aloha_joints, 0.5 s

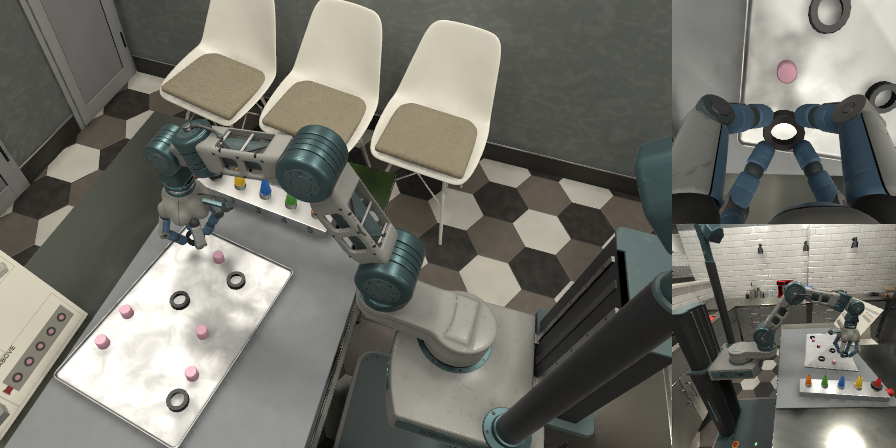R joints 6 -2 30 83 0 67 -50, 665 -50 92, 0 0 -100, 70 71 0, 36, tips 0 -28 157, 28 0 157, 0 27 158, -28 0 157. Torso joints 583. Base. Camera 228 496 993, 13 -59 -79, -96 -28 5
[0.108, -0.035, 0.521, 1.441, 0.001, 1.176, -0.865, 0.22, 0.000, -0.028, 0.157, 0.028, 0.000, 0.157, 0.000, 0.027, 0.158, -0.028, 0.000, 0.157, 0.583, 0.000, 0.000, 0.000]

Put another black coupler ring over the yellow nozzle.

[0.277, -0.008, 0.512, 1.237, -0.004, 1.390, -1.211, 0.13, 0.000, -0.020, 0.154, 0.016, 0.000, 0.153, 0.000, 0.013, 0.152, -0.016, 0.000, 0.152, 0.582, 0.000, 0.000, -0.001]
